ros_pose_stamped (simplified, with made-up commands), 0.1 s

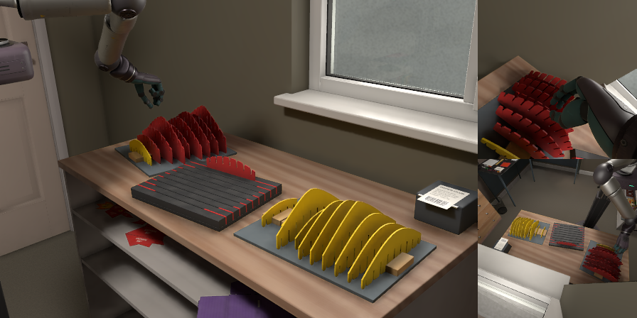R 595 129 185, 21 -1 -98, 98 1 21, 9, tips 15 35 124, 24 59 125, 6 58 125, -10 40 66, -21 39 59. Base. Camera -291 -1329 632, 61 70 -37, 74 -67 -4
pose: {position: {x: 0.5953, y: 0.1291, z: 0.1852}, orientation: {x: 0.701, y: 0.705, z: 0.071, w: 0.080}}
gripper: {position: 0.0087}
thumb: {thumb_x: 0.0146, thumb_y: 0.0350, thumb_z: 0.1244}
index: {index_x: 0.0239, index_y: 0.0589, index_z: 0.1252}
middle: {middle_x: 0.0063, middle_y: 0.0584, middle_z: 0.1248}
ring: {ring_x: -0.0095, ring_y: 0.0398, ring_z: 0.0660}
little: {little_x: -0.0212, little_y: 0.0389, little_z: 0.0594}
base: {forward: 0.0000, left: 0.0000, turn_left: 0.000}

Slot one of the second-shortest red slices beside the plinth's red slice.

pose: {position: {x: 0.5832, y: 0.1145, z: 0.1804}, orientation: {x: 0.729, y: 0.659, z: 0.120, w: 0.141}}
gripper: {position: 0.0085}
thumb: {thumb_x: 0.0147, thumb_y: 0.0357, thumb_z: 0.1244}
index: {index_x: 0.0238, index_y: 0.0586, index_z: 0.1252}
middle: {middle_x: 0.0063, middle_y: 0.0578, middle_z: 0.1248}
ring: {ring_x: -0.0096, ring_y: 0.0398, ring_z: 0.0661}
little: {little_x: -0.0210, little_y: 0.0389, little_z: 0.0590}
